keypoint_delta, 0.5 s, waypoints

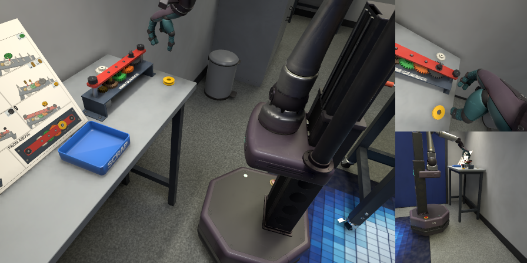R -79 392 839, 2 100 0, -80 2 60, 52, tips 15 14 124, 24 80 126, 6 80 125, -10 40 66, -21 39 59. Base. Camera 1357, 7 68 73, 99 -10 0

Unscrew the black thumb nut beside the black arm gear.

R451494518458501475533499526t500500500i500500500m500500500r500500500l501500500
